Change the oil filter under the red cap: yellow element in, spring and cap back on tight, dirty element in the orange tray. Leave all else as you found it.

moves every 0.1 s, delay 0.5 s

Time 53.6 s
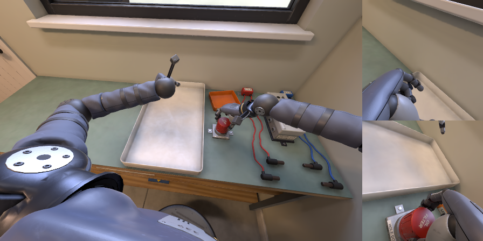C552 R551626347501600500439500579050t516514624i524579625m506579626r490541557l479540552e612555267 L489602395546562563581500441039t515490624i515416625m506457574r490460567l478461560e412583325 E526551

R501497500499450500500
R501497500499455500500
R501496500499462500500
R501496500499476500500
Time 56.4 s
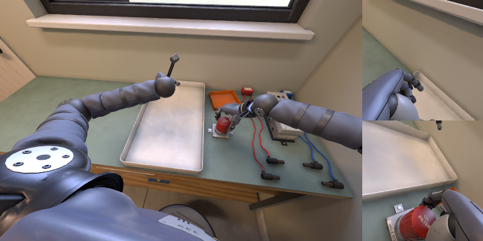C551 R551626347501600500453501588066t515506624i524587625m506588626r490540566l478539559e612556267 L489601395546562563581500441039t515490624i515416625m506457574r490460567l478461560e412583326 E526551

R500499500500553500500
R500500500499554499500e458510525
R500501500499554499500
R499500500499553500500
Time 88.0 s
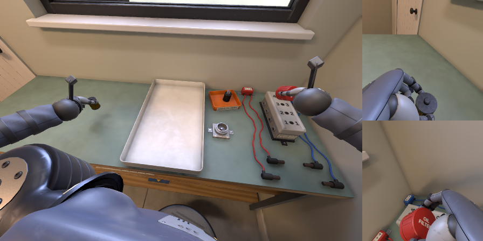C551 R610588356497561579600500504050t515514624i523578625m506579626r490543556l478542551e625563248 L393613372523568569595500469022t515480624i514430625m507455564r490459557l478459551e369558264 E526551

L553499505500507500500
L553500503500507500500
L553500501500507500500
L553500499500508500500
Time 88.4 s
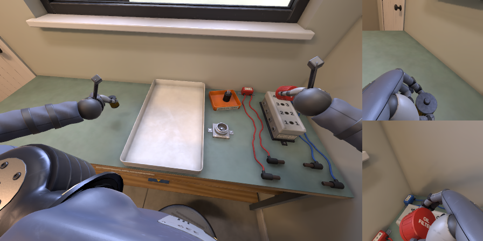C551 R610588356497561579600500504050t515514624i523578625m506579626r490543556l478542551e625563248 L417613375530568567591500459022t515480624i514430625m507455563r490458556l478458551e371557280 E526551

Re500499500 L553500496500508500500e528503538
L553500494500507500500e530507535
L553500491499507500500
L552499489500507500500e534511530
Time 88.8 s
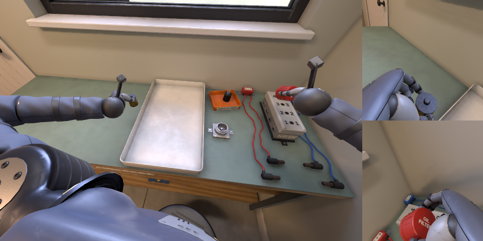C551 R610588356497561579600500504050t515514624i523578625m506579626r490543556l478542551e625563248 L441613377537568563586500450022t515480624i514430625m507455563r490458556l478458551e379554300 E526551

L551499486500507500500e533519525
L551500484500507500500e533526521
L551500483500507500500e535530518
L550499483500507499500e536534513
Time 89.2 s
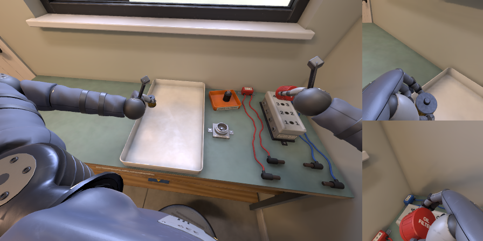C551 R610588356497561579600500504050t515514624i523578625m506579626r490543556l478542551e625562248 L465613375543568559580500440022t515480624i514430625m507455563r490458556l478458551e392554317 E526551

L550499482501507499500e538535510
L550500482501507500500
L550500482500507500500e544522509
L550499482500507500500e545522505
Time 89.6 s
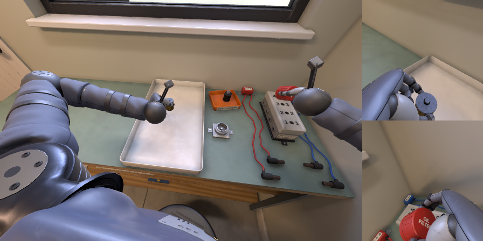C551 R610588356497561579600500504050t515514624i523578625m506579626r490543556l478542551e625562248 L488613369549569554574500432022t515480624i514430625m507455563r490458556l478458551e407562329 E526551

L550500482500507500500e546516504
L549500482500506499500e546510503
L546500483500506499500e543507501
Rt502534492 L542500485500506500500e538504500
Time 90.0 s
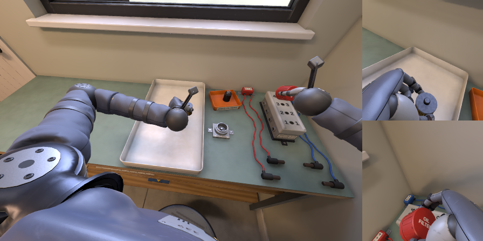C551 R610588356497561579600500504050t515514624i523578625m506579626r490543556l478542551e625562248 L510613361555568549566500425022t515480624i514430625m507455563r490458556l478458551e424575334 E526551

L534503488500505500500e531504498
L525510491500504500500e521506496
L515514494t500483496r500499499e511511494
L505515497e502516492
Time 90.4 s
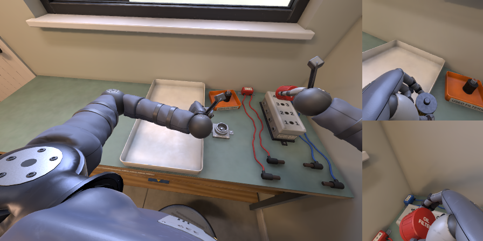C551 R610588356497561579600500504050t515514624i523578625m506579626r490543556l478542551e625562248 L533613353559568543559500419022t515480624i514430625m507455563r490458556l478458551e444583336 E526551

L500512500e497515493
L499505500
hold
hold
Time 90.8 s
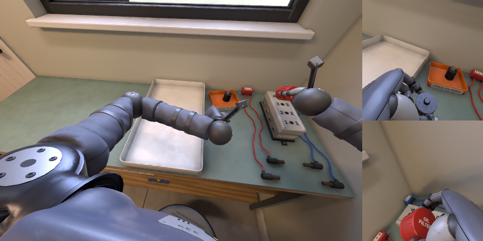C551 R610589356497561579600500504050t514514624i523578625m506579626r490543556l478542551e625562248 L548615348562569538553500415022t515480624i514430625m507455563r490458556l478458551e458585336 E526551

hold
L500501500
L500503500e499507496
L500505500e498511494
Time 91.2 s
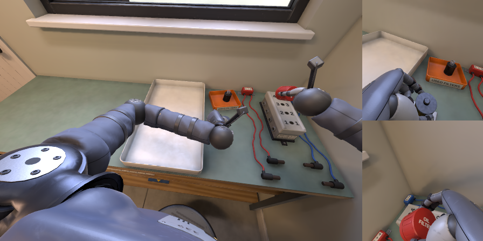C551 R610589356497561579600500504050t514513624i523578625m506579626r490543556l478542551e625563248 L550620347562568538552500415022t514480624i514430625m507455563r490457556l478458551e458590333 E526551

L500505500e498510494
L500505500e498507496
Rt504534492 L500505499501500499500
L499505499
L499505500500500500500
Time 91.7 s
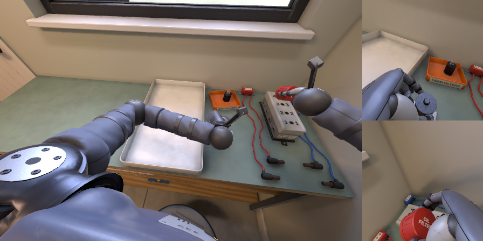C551 R610588356497561579600500504050t514513624i523578625m506579626r490543556l478542551e625562248 L550621347562568538552500415022t514480624i514430625m507455563r490457556l478458551e458592332 E526551

L500505500t502483497
L500506500e499506496
L500506500e498509494
L500505499e498509494
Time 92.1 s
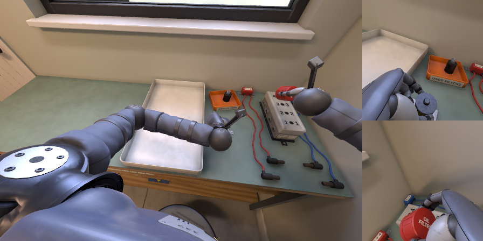C551 R610589356497561579600500504050t514513624i523578625m506579626r490543556l478542551e625563248 L550623347563568538552500415022t514480624i514430625m507455563r490457556l478458551e457595330 E526551

L500504500e499507495
L499505500
L499505500
L500506500
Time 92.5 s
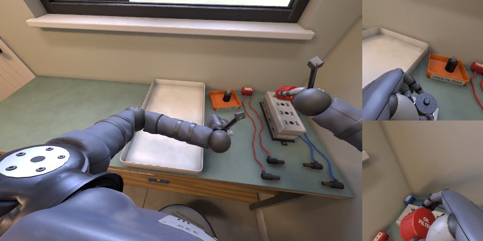C551 R610589356497561579600500504050t514513624i523578625m506579626r490543556l478542551e625563248 L550626347563568538552500415022t514480624i514430625m507455563r490457556l478458551e457597329 E526551

L500504499
L500502499t503482496
hold
hold
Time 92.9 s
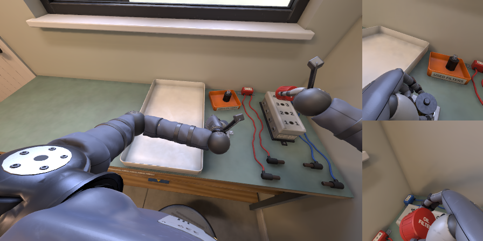C551 R610589356497561579600500504050t514513624i523578625m506579626r490543556l478542551e625563248 L550628347563568538552500415022t514480624i514430625m507455563r490457556l478458551e456600327 E526551

Lt501487498i502513497
Lt500496499i501505499
Lt500501500i500499500
Lt500502500i500498500
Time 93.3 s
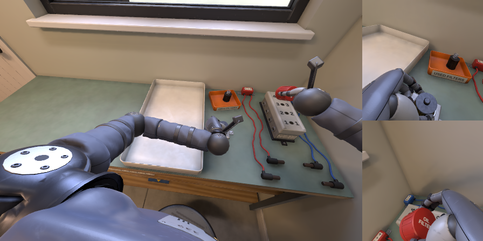C551 R610589356497561579600500504050t514513624i523578625m506579626r490543556l478542551e625563248 L550630347563568538552500415022t515480624i514430625m507455563r490457556l478458551e456601327 E526551

Lt500503500i500497500
Lt500504500i500496500
Lt500509500i500489500m500501505r500502504l500500503
Lt500506500m500501506r500501503l500501503
Lm500500507r500502507l501502506
Lm500500506r500501504
L499498500m500500505l500500503
L497490498r500500502l500500502
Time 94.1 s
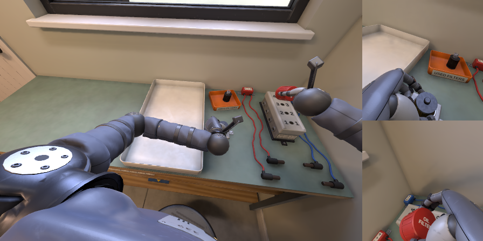C551 R610589356497561579600500504050t514513624i523578625m506579626r490543556l478542551e625563248 L550630347563568538552500415028t515484624i515426625m507455563r490457556l478458551e456601326 E526551

L495480497m500500502r500500502l500500502
L492469496e498489508
L491463499r500500502e496485511
L495469518500502500500e492482512
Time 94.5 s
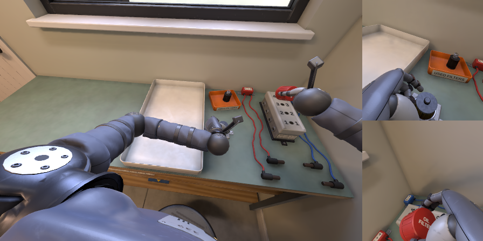C551 R610589356497561579600500504050t514513624i523578625m506579626r490543556l478542551e625563248 L550630347563568538552500415038t515489624i515417625m507456570r490459562l479460557e456601326 E526551

L501479538500504500500e487481512
L505490550500505500500r500500501e487482510
L507497554500506500500e489485508
L507499555500506500500e493486507
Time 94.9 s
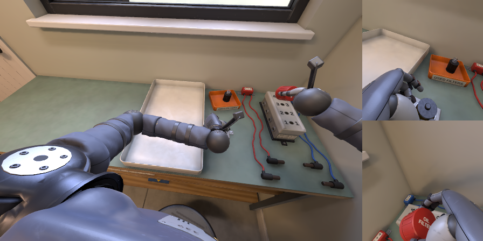C551 R610589356497561579600500504050t514513624i523578625m506579626r490543556l478542551e625563248 L548622346563568538552500415038t515490624i515417625m507456574r490459564l479460559e455598328 E526551

L507499554500505500500e498488506
L507499553500505500500e502489505
L508500550500505500500e506489505
L507501544500504500500e509491504
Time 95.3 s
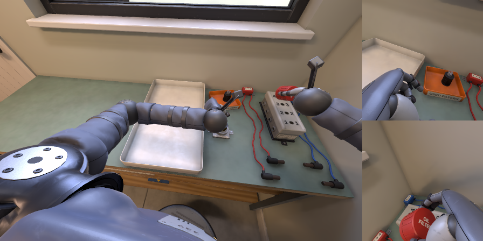C551 R610588356497561579600500504050t514513624i523578625m506579626r490543556l478542551e625562248 L548612360564568535548500412038t515490624i515417625m507456574r490460566l479460559e451590333 E526551

L507502537500504500500e511493503
L509505527
L510507517501501500500
L507506508
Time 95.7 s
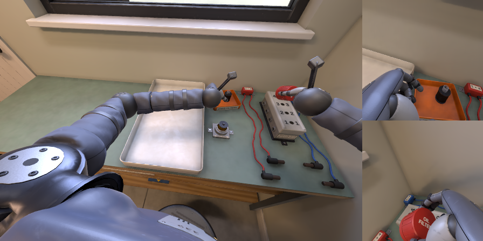C551 R610588356497561579600500504050t514513624i523578625m506579626r490543556l478542551e625562248 L551612383567568529540500408038t515490624i515417625m507456574r490460566l479460559e450585336 E526551

hold
L500501500500500500500
hold
L501501500t500496500i501504500
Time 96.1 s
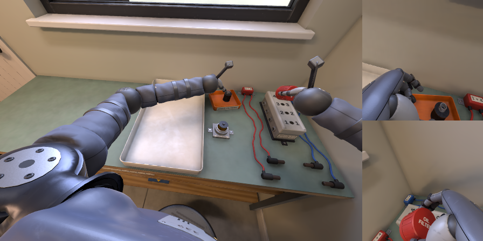C551 R610588356497561579600500504050t514513624i523578625m506579626r490543556l478542551e625562248 L555612400568569525535500406038t515490624i515417625m507456574r490460566l479460559e455581337 E526551

L506506501t500488500i501512500
L511512504t500495500i501505500
L515516505t500499500i500502500
L517517506t500498500i500504500
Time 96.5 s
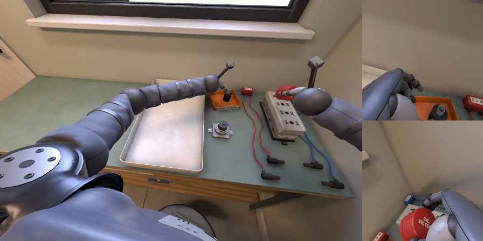C551 R610588356497561579600500504050t514513624i523578625m506579626r490543556l478542551e625562248 L557614402568568525535500406038t515490624i515417625m507456574r490460566l479460559e457582337 E526551

L517517506
L515515505500500499500
L512512504
L509508504t500492499i500508499m500500499r500500499l500500499
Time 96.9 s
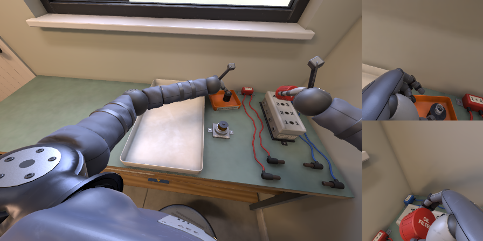C551 R610588356497561579600500504050t514513624i523578625m506579626r490543556l478542551e625562248 L559617403568568525534500406026t515482624i515425625m507456574r490460566l479460559e460583336 E526551

L505504502t500498500i499500500m499500500r499500500l500501500
Lt500496499i500504499
Lt500502500i500496500m500500501r500500501
hold
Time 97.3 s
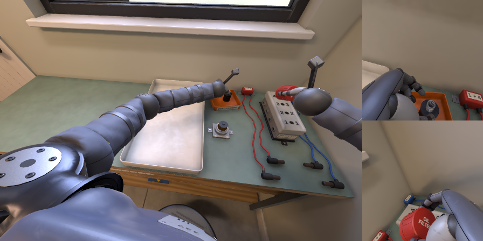C551 R610588356497561579600500504050t514513624i523578625m506579626r490543556l478542551e625562248 L566624405569568525534500406023t515481624i516428625m507456574r490460566l479460559e470585334 E526551

hold
hold
Lt500496500i500503500
hold
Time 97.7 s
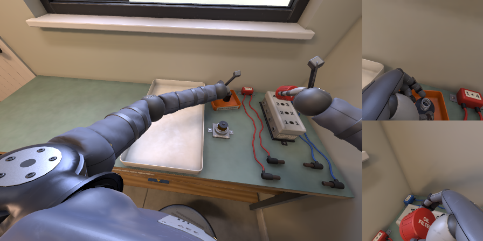C551 R610588356497561579600500504050t514513624i523578625m506579626r490543556l478542551e625562248 L569627406569568525534500406017t515476624i515432625m506456574r490460566l478461559e474585332 E526551

hold
Lt500497500i500504500
hold
Lt499498500i499503500
Lt500498500i500504500
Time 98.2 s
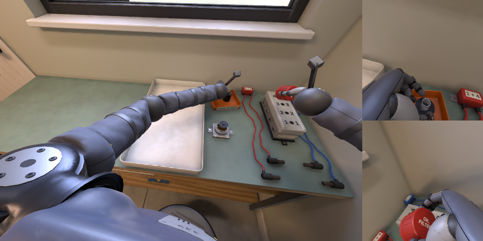C551 R610588356497561579600500504050t514513624i523578625m506579626r490543556l478542551e625562248 L569627406569568525534500406018t515476624i516430625m506456574r490460566l478461559e474585332 E526551

Rt505534492m501482495 Lt500497500
Li500504500
Lt500497500i500504500
Li500504500
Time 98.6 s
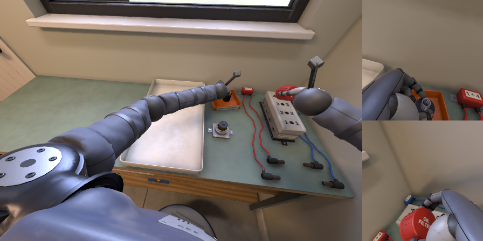C551 R610588356497561579600500504050t514513624i523578625m506579626r490543556l478542551e625562248 L569627406569568525534500406012t516473624i516434625m506456574r490460566l478461559e474585332 E526551

Lt500499500i500502499
Lt500494499i501506498m500500498r500500498l501499499
Lt501489497i502510496m500500497r500500497l501499497
L500495500t501488496i502511496
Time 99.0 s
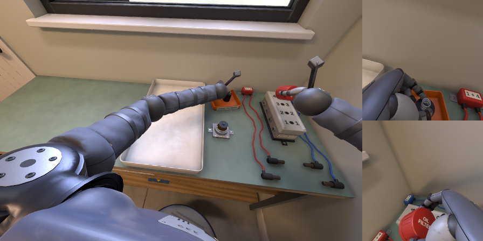C551 R610588356497561579600500504050t516513624i524578625m507578626r490543556l478542551e625562248 L569627406569568525534500406008t515470624i515438625m506456574r490460566l478461559e474585332 E526551

Rt502535491m499483495 L500487500t501488496i502511496m500500497r500500497e497491504
L499476497m500500497r500500497l500500498
L497469493m500500497l500500498
L494472482500498500500m500500497r500500497l500500498
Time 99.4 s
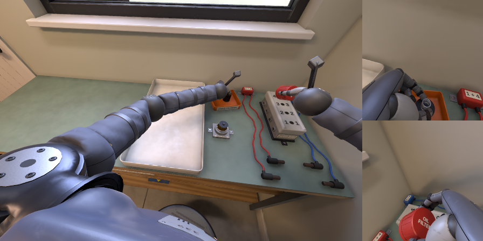C551 R610588356497561579600500504050t516513624i524578625m507578626r490543556l478542551e625562248 L569627406569568525534500406007t515470624i516440625m507456573r490460565l479461559e474585332 E526551

L489483464500496500500m500500497r500500497l500499498e477502504
L485494452500496500500e475508502
L483499448500496500500i501511497m500500497r500499497l500499498e478512499
L483501447500495501500e483512497
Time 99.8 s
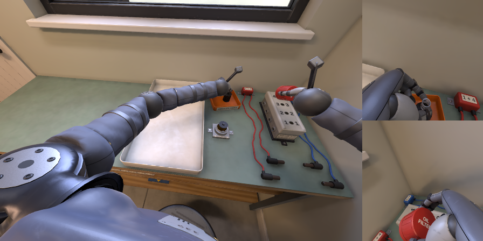C551 R610589356497561579600500504050t516513624i524578625m507578626r490543556l478542551e625563248 L569620405569568525535500406005t515468624i516440625m507456570r490460562l479460556e473583334 E526551

L484501447499495501500e488513495
L485501447499495500500t502489497i502512496m500499498r499499499l500499499e492513494
L485501448500495500500e495512494
L485501452500496500500e499512494
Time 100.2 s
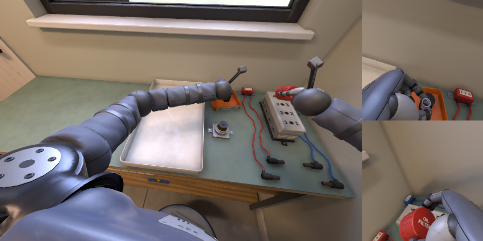C551 R610589356496561579600500505050t516513624i524578625m507578626r490543556l478542551e625562248 L563613390567568529540500408005t515468624i516440625m507456566r490460559l479459553e464583336 E526551

L486501456500496500500r500499499e501512494
L489505464500497500500e503511494
L493513474500498500500e502511493
L496517484
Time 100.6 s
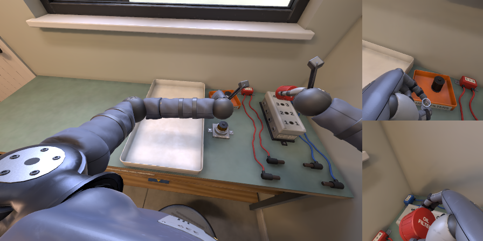C551 R610589356497561579600500504050t516513624i524578625m507578626r490543556l478542551e625563248 L556613367565568534546500411006t515468623i516440625m507455564r490459557l478459552e458589334 E526551

L498517493499499500500
L500513498
L500506500
hold
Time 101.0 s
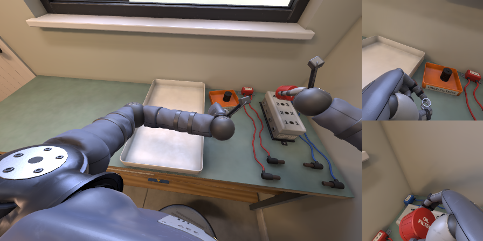C551 R610588357497561579600500504050t516513624i524578625m507578626r490543556l478542551e625562248 L550614350563568538551500414006t516468624i516440625m507455563r490458556l478458551e457593332 E526551

hold
Rt502534492
L500500500
L500502499
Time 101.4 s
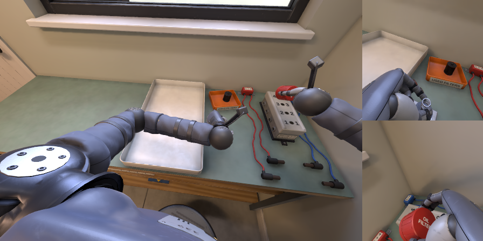C551 R610588356497561579600500504050t516513624i524578625m507578626r490543556l478542551e625562248 L550620347563568538552500415006t516468624i516440625m507455563r490458556l478458551e457597329 E526551

L500504499501500501500
L500505499
L500505499
L500504499
L500504500
L499504500
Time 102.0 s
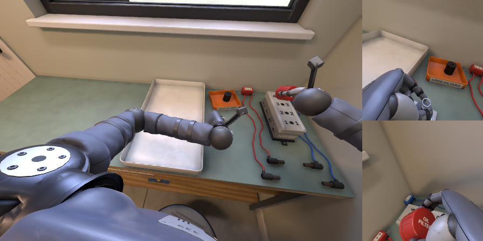C551 R610588356497561579600500504050t515513624i524578625m507579626r490543556l478542551e625562248 L550621347563568538552500415006t516468624i516440625m507455563r490458556l478458551e457597329 E526551

L499503500
hold
hold
L500500499
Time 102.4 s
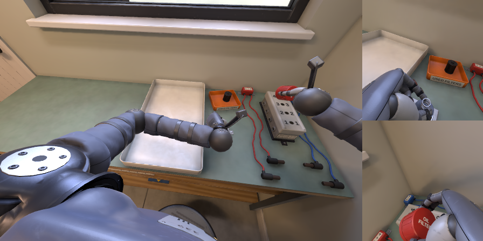C551 R610588356497561579600500504050t515513624i524578625m507578626r490543556l478542551e625562248 L550623347562568538552501415006t516468624i516440625m507455563r490458556l478458551e457598328 E526551

hold
L500500500
Lt500492498i501509497
Lt500497499i500503499
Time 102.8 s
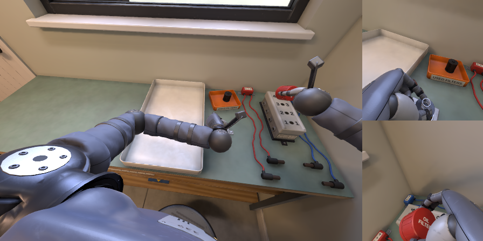C551 R610588356497561579600500504050t515513624i524578625m507578626r490543556l478542551e625562248 L550624347562568538552501415006t516468624i516440625m507455563r490458556l478458551e457599328 E526551

Lt500501500i500499500
Lt500502500i500498500
Lt501503500i500497500
Lt501504500i500496500
Lt500512500i500487500m500502503r500500503l501502502
Lt499519500i499479500m500501504r500501504l500501503
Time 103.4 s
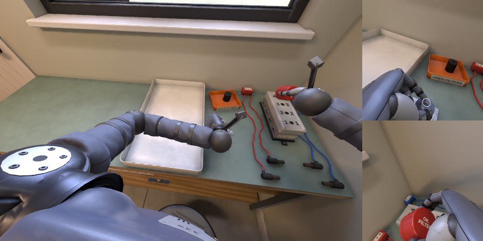C551 R610588356497561579600500504050t515513624i524578625m507578626r490543556l478542551e625562248 L550624347562568538552501415006t515469624i516440625m507455563r490458556l478458551e457599328 E526551

Lm500501508r500502507l501502505
Li500490500m499501507r500500504l500501503
Lt500503500m499500506r500500504l500500502
Lr500500502l500500502
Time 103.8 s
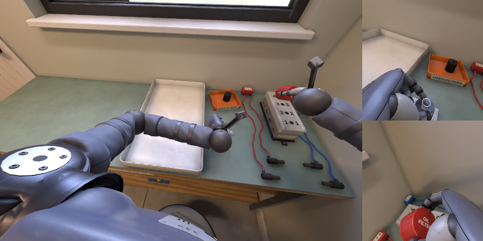C551 R610588356497561579600500504050t515513624i524578625m507578626r490543556l478542551e625562248 L550624347562569538552501415011t516472624i516436625m507455563r490458556l478458551e457599328 E526551

Lt500500501m500499502r500500502
Lr500500502
R498500499499499500500 L499498499l500500502
R489502498495495499500 L497491498r500501501e498495504
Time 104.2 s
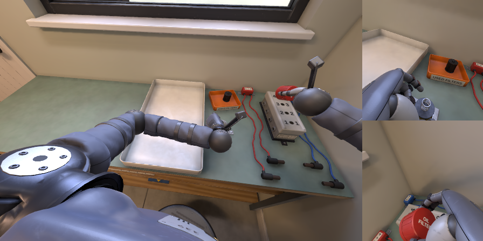C551 R610588356497561579600500504050t515513624i524578625m507578626r490543556l478542551e625562248 L550624347562569538552501415038t515490624i515416625m507457571r490459562l478460556e457599328 E526551

R479503497491491497500 L494482497r500501501l501500501e496492506
R474504497489488496500 L488473498500500499500e493490507
R473505496488487497500 L481469503500498499500e488488508
R472506496488488497500 L472475516500496499500e478488507
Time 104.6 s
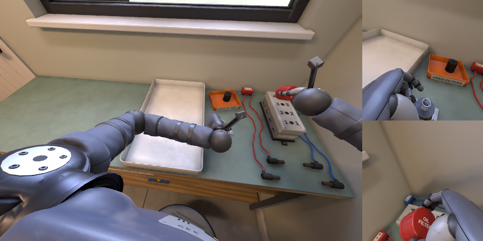C551 R610588356496562579600500505050t515513624i524578625m507578626r490543556l478542551e625562248 L550624347562569538552501415040t515491625i515416625m506456574r490459565l478460558e457599328 E526551

R472505497488488496500 L465485527501494499500e468489505
R472505497488487496500 L461491533501492499500e464490503
R472505497488487496500 L460492535501492498500e463489501
R472506497489488495500 L461493534501492498500e464489499
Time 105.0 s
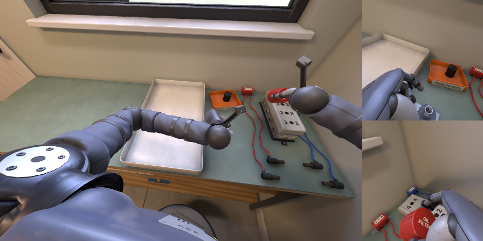C551 R601591355489572568598497519050t515513624i524578625m507578626r490543556l478542551e625560249 L546615346562568539552500415039t515491625i515416625m506456574r490460566l479460559e455596330 E526551

R472506497489488494500 L461493534502492499500e466489497
R472505497489487494500 L461494534502492499500e467488496
R471506497489487494500 L461494534501492499500e469487496
R471506497490488493500 L462493534501492499500e472488495
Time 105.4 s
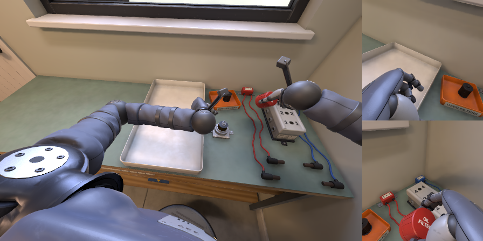C551 R588594353481584551592497538050t515513624i524578625m507578626r490543556l478542551e623557253 L530609358559567545561500420039t515491625i515416625m506456574r490460566l479460559e443591332 E526551

R471505497491488492500 L463493533501492498500e474488494
R471506496491488492500 L466494530501493498500
R471506496491488492500 L469494527501494499500
R472506496491488492500 L474496522501495500500
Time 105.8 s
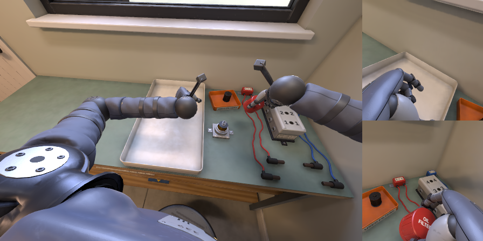C551 R576597351481593532583498555050t515513624i524578625m507578626r490543556l478542551e618554260 L513606374555564553570500428039t515491625i515416625m506456574r490460566l479460559e427586331 E526551

R473506497491488492500 L479497518501496500500
R477505497492490493500 L489498510
R481504498494492495500 L496499503500499500500
R490502499497495497500
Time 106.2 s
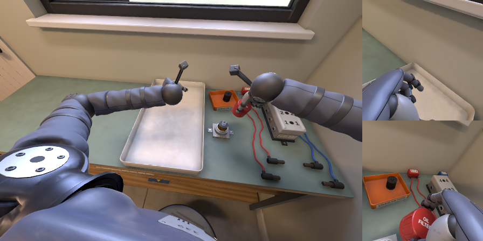C551 R563600349488598515571497570050t515513624i524578625m507578626r490543556l478542551e612552268 L497603389550562560577499436039t515491625i515416625m506456574r490460566l479460559e416580329 E526551

R497500499
hold
hold
R500510500
